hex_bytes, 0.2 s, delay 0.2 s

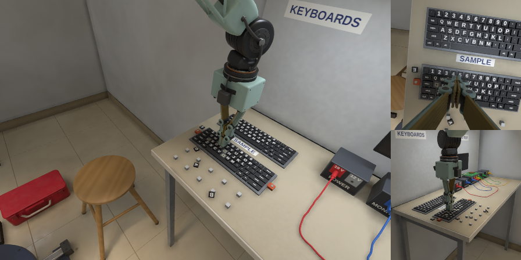R 135 462 500, 0 100 0, 68 0 -73, 0. Base. Camera 495, 5 65 76, 100 -8 0

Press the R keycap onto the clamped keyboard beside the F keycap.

7D87EC6F4804808802E16800800800
